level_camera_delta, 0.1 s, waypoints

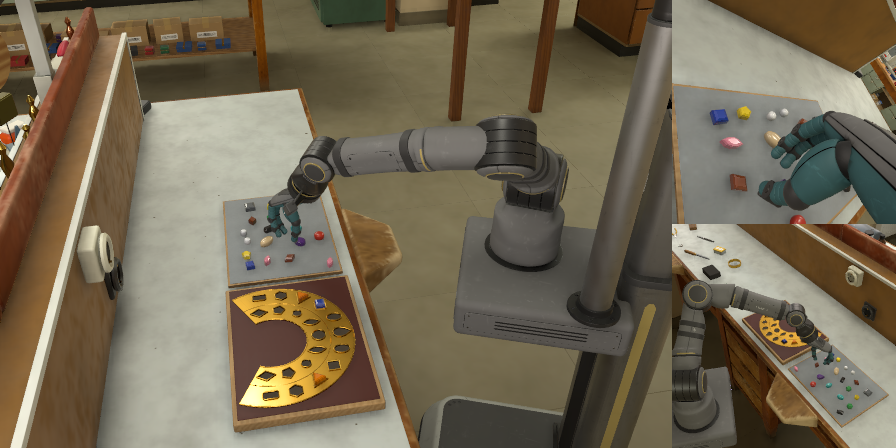R -114 756 1055, 5 100 -4, -72 6 69, 24, tips 13 21 105, 20 58 106, 5 58 105. Base. Camera 808, -1 57 82, 100 3 0

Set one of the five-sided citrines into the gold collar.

R473501589500500500501t500499500i500500500m500499500 B500500500
